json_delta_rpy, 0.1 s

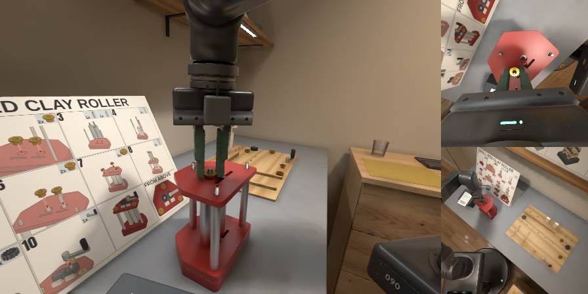R 514 -143 170, 0 -1 -100, -100 -3 0, 21. Base. Camera 561 150 291, -20 -94 -28, -98 19 4

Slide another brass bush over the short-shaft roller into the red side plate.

{"arm": {"position": {"x": 0.0, "y": 0.0, "z": -1.0}, "grip": 0.28}}
